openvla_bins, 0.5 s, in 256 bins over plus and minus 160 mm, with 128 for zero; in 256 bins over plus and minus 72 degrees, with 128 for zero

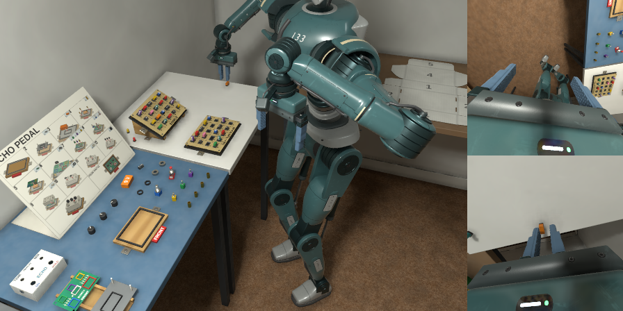R -40 -354 1848, 3 75 66, -91 -24 33, 20. L 112 -51 994, 4 77 64, -69 -44 57, 110. Base. Camera 1817, -4 -76 -65

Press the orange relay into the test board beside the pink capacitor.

137 138 139 127 132 130 46 128 128 128 128 128 128 255 128 128 128
